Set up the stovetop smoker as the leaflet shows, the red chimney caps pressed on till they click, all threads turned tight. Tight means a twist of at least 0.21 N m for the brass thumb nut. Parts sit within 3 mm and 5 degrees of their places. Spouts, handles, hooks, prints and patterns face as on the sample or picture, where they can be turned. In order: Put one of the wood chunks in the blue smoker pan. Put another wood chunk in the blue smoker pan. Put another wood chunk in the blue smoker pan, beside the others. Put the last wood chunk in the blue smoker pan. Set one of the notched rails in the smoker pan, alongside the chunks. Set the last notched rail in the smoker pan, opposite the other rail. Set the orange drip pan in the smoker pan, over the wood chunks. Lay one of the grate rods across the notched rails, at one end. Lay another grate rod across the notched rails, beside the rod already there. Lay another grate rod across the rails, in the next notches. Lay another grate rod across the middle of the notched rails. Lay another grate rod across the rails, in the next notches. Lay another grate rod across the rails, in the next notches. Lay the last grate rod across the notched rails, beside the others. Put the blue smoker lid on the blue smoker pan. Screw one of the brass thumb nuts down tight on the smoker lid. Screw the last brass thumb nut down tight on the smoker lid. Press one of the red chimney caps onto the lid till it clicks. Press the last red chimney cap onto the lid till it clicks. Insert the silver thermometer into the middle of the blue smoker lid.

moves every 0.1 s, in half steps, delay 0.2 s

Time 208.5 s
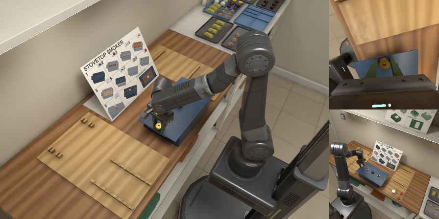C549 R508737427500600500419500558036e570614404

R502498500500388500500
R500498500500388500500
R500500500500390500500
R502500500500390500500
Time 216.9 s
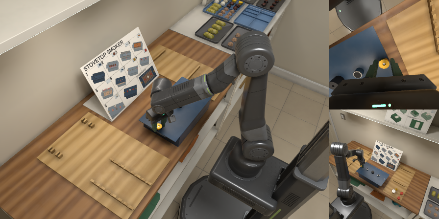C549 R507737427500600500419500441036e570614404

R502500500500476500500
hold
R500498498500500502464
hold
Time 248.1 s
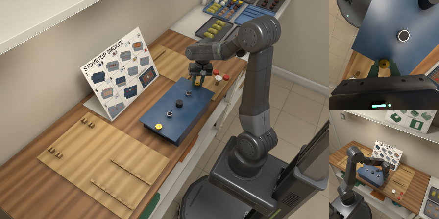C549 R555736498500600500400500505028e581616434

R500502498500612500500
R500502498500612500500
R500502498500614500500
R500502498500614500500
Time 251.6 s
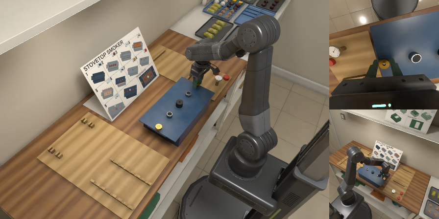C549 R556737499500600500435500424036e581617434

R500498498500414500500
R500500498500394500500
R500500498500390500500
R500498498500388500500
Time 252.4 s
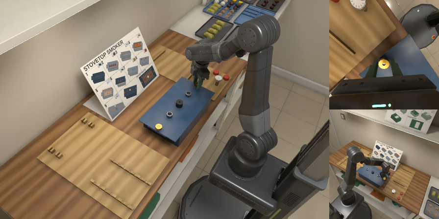C549 R555737498500600500544500410036e581617434

R500498498500388500500
R500498498500390500500
R500498498500390500500
R500500498500390500500
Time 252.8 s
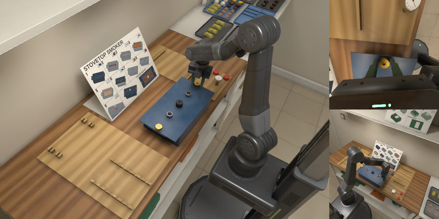C549 R555737498500600500593500462036e581617434

R500500498500388500500
R502498498500388500500
R502498498500390500500
R500498498500390500500
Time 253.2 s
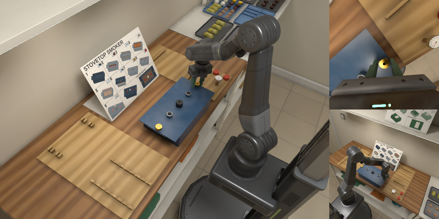C549 R555737498500600500586500551036e581617434

R500498498500390500500
R500498500500388500500
R500498500500388500500
R500500498502390500500
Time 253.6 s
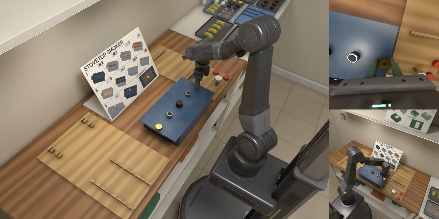C549 R556737498500600500521500598036e581617434

R500500498502390500500
R500498498500388500500
R500498498500388500500
R500498498500390500500
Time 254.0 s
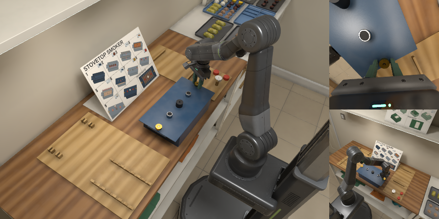C549 R555737498500600500442500581036e581617434

R500498498500390500500
R500498498500390500500
R500498498500396500500
R500498498500434500500
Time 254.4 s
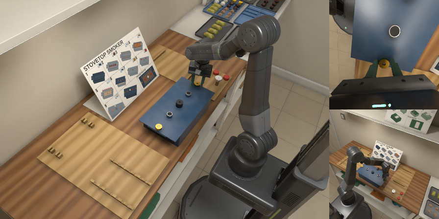C549 R555737498500600500403500522036e581617434

hold
hold
R500500498500500500464
hold
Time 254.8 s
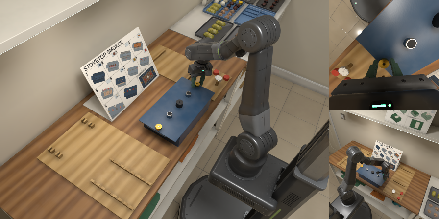C549 R555736498500600500407500463036e581617434

hold
hold
hold
hold
hold
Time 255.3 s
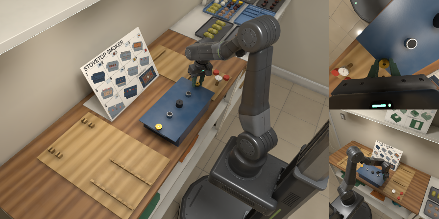C549 R556737498501600500407500463028e581617434

hold
R500498498502546502500
R500498498502592500500
R500498498500610500500
R500498498500610500500
R500498498500610500500
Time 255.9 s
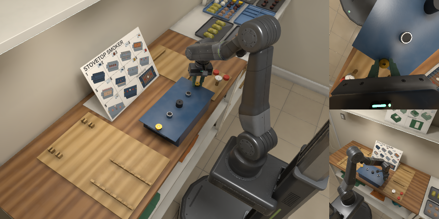C549 R555737498500600500400500495027e581617434

R500498498500612500500
R500498498500612500500
R500498498500610500500
R500498498500610500500
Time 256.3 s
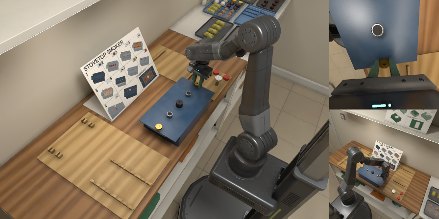C549 R555737498500600500422500562027e581617434

R500498498500612500500
R500498498500612500500
R500498498500612500500
R501498496500612500500
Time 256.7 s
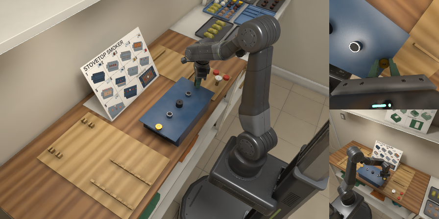C549 R555737499500600500504500600027e581617434

R501498496500610500500
R501498496500610500500
R501498496500612500500
R501498496500612500500
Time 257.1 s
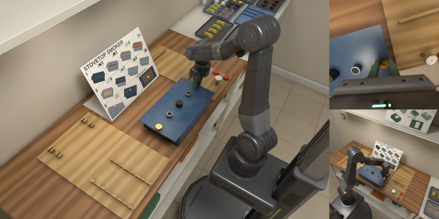C549 R555737499500600500569500572027e581617434

R501498496500610500500
R501498496500610500500
R501498496500612500500
R501498496500612500500
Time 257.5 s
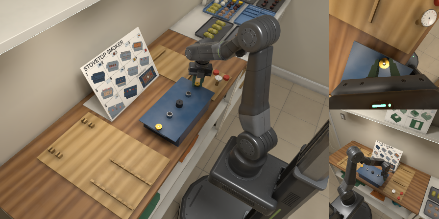C549 R555737499500600500600500498027e581617434

R501498496500612500500
R501498496500612500500
R501498496500610500500
R500498498500610500500
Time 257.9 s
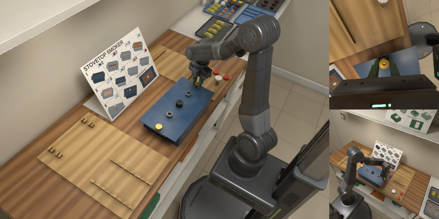C549 R556737499500600500558500419027e581617434

R498498498500612500500
R498498498500612500500
R498498498500604500500
R500498498500564500500
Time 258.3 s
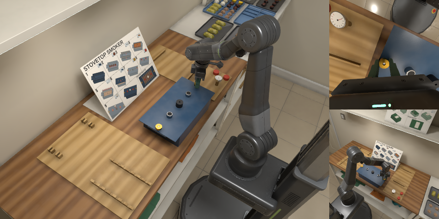C549 R556737499500600500479500402027e581617434

R500498498500524500500
hold
hold
R500498498500500500510
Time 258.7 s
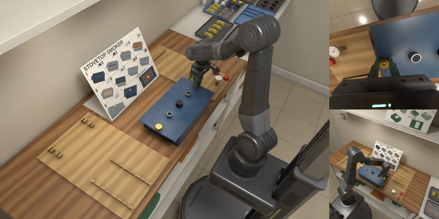C549 R556737499500600500435500424027e581617434

R500498498500500500509
hold
hold
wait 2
R500500498500492500500
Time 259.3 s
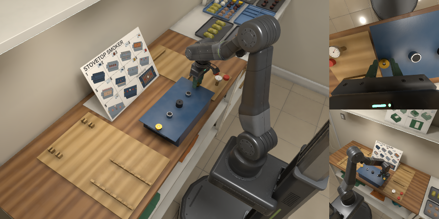C549 R556737499500600500435500424036e581617434

R500500498500454500500
R500500498500412500500
R500498498500392500500
R500498498500390500500
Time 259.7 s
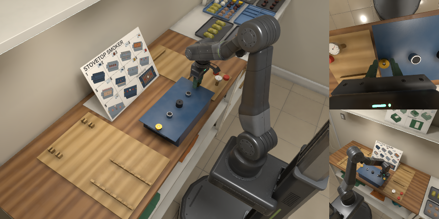C549 R555737498500600500446500416036e581617434

R500498498500390500500
R500500498500388500500
R500500498500388500500
R500498498500390500500
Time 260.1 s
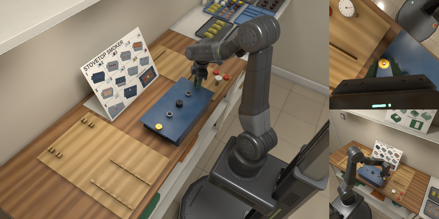C549 R555737498500600500524500403036e581617434

R500498498500390500500
R500498498500388500500
R500500498500388500500
R500500498500390500500
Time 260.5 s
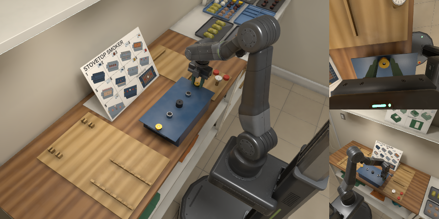C549 R555737498500600500582500443036e581617434

R500498498500390500500
R500498498500388500500
R502498498500388500500
R502500498500390500500
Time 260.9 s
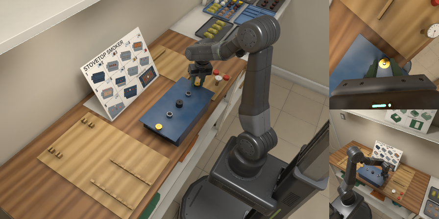C549 R555737498500600500597500522036e581617434

R500498498500390500500
R500498498500388500500
R500498498500388500500
R500500498500390500500
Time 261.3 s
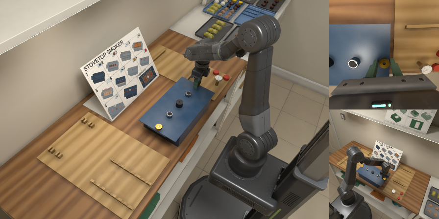C549 R556737498500600500540500592036e581617434

R500500500500390500500
R500498500500388500500
R500498498500388500500
R500498498500390500500
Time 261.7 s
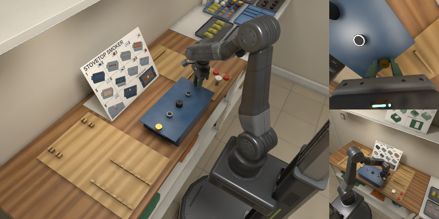C549 R555737498500600500469500595036e581617434

R500500498500390500500
R500500498500388500500
R500498498500388502500
R500498498500396502500
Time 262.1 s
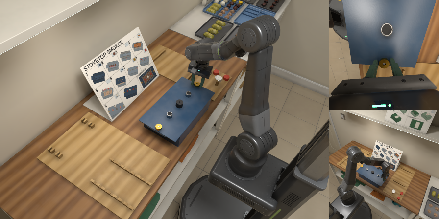C549 R555737498500600500405500532036e581617434

R502498498502436500500
R500500498502476500500
R500498498500496500500
R500498498500500500464
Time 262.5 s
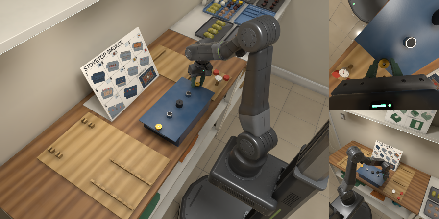C549 R555737498500600500407500464036e581617434

hold
hold
hold
hold
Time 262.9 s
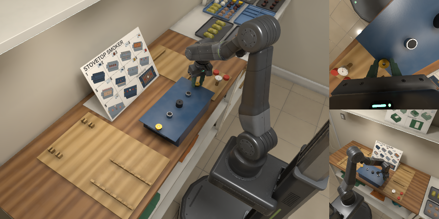C549 R556737498500600500407500462029e581617434

hold
R500500498500548500500
R500500498500594500500
R500500498500610500500
R500500498500610500500
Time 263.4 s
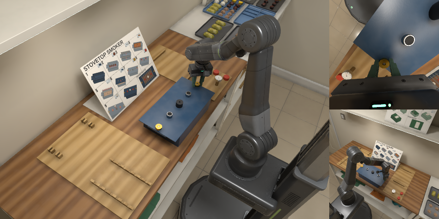C549 R556737498500600500403500475029e581617434

R500500498500610500500
R500500498500612500500
R500500498500612500500
R500500498500612500500
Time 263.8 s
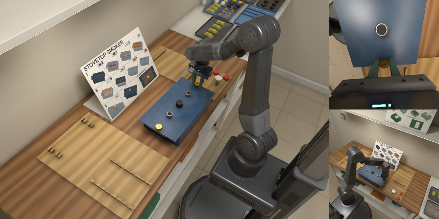C549 R555737498500600500422500562029e581617434

R500500498500610500500
R500500498500610500500
R500500498500612500500
R500500498500612500500
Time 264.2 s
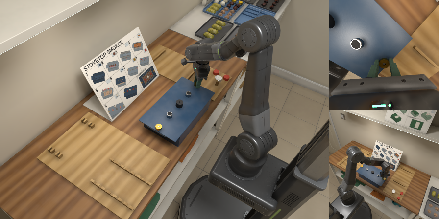C549 R555737499500600500493500600029e581617434

R501500496500612500500
R501500496500612500500
R501500496500610500500
R501500496500610500500
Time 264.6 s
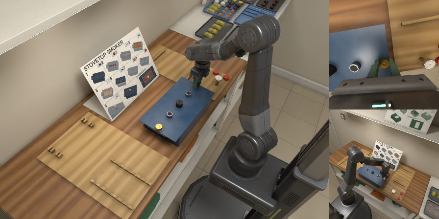C549 R555737499500600500561500579029e581617434

R501500496500612500500
R501500496500612500500
R501500496500612500500
R501500496500612500500
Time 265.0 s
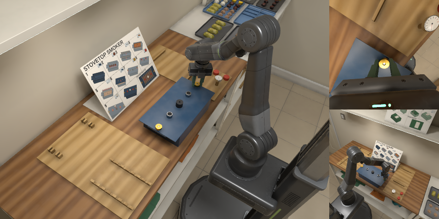C549 R555737499500600500600500498029e581617434

R501500496500612500500
R501500496500610500500
R501500496500610500500
R499500496500612500500
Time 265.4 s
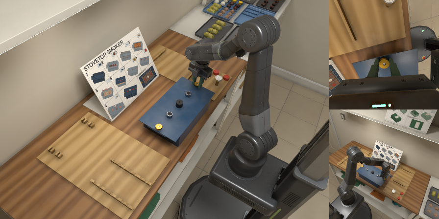C549 R556737499500600500573500432029e581617434

R498500498500612500500
R498500498500612500500
R498500498500612500500
R498500498500604500500
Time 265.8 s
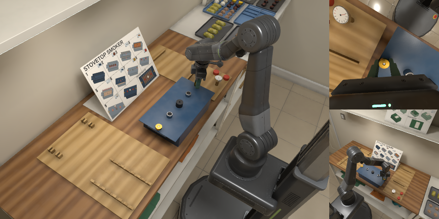C549 R556737499500600500489500401029e581617434

R500500498500564500500
R500500498500524500500
hold
hold
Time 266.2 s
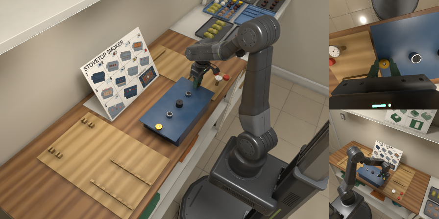C549 R556737498500600500435500424029e581617434

R498500498500500500510
R498500498500500500507
hold
hold
R500498498500492500500
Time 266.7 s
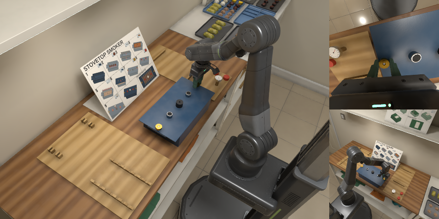C549 R556737498500600500434500425030e581617434

R502498498500454500500
R502498498500412500500
R500500498500392500500
R500500498500388500500
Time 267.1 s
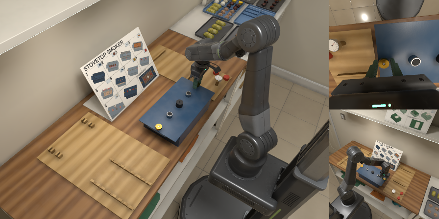C549 R555737498500600500453500411036e581617434

R500498498500388500500
R500498498500390500500
R500498498500390500500
R500500498500388500500
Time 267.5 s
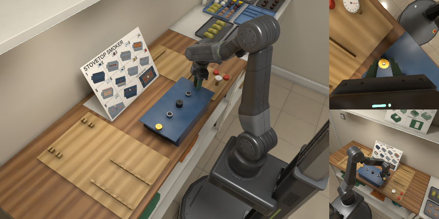C549 R555737498500600500524500403036e581617434

R500498498500388500500
R500498498500388500500
R500498500500390500500
R500500500500390500500
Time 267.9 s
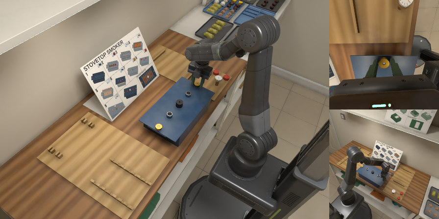C549 R555737498500600500588500452036e581617434

R502500498500388500500
R502500498500388500500
R500498498500390500500
R500498498500390500500
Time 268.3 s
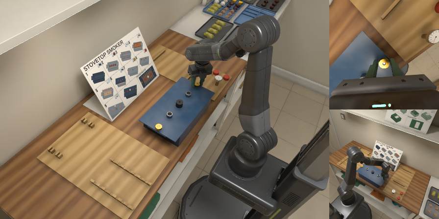C549 R555737498500600500595500532036e581617434

R500498498500388500500
R500498498500388500500
R500500498500388500500
R500500498500390500500
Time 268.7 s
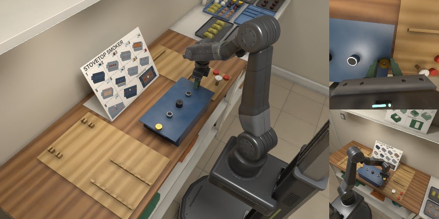C549 R555737498500600500530500595036e581617434

R500498498500390500500
R500498498500388500500
R500498498502388500500
R500500498502388500500
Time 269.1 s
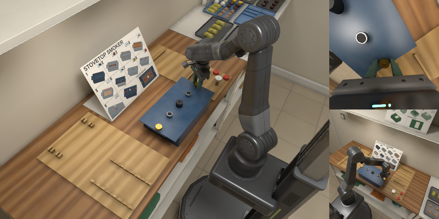C549 R555737498500600500450500587036e581617434

R500500498500390500500
R500500498500390500500
R500498498500388500500
R500498498500396500500
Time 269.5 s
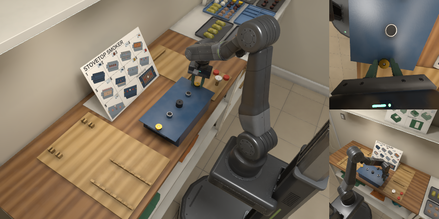C549 R555737498500600500402500522036e581617434

R500498500500434500500
hold
hold
R502500498500500500464
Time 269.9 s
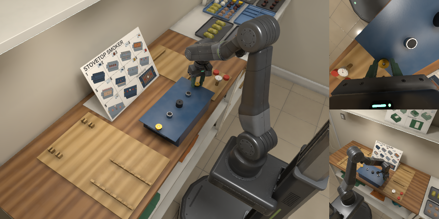C549 R555737499500600500407500462036e581617434

hold
R500498498
hold
hold
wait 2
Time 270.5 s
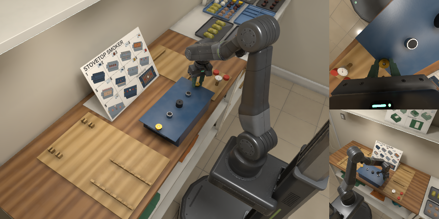C549 R555737499500600500407500462028e581617435

hold
R500498498500546500500
R500498498500594500500
R500498498500610500500
R500498498500610500500
R500498498500612500500
